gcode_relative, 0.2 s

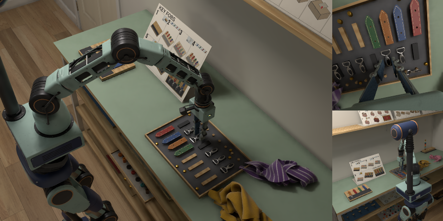R 545 -256 889, -1 0 -100, -3 100 0, 26. Base. Camera -196 -1124 2211, 38 58 -72, 83 -55 0

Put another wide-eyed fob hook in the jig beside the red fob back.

G91 G1 X-0.4 Y0.0 Z-3.4
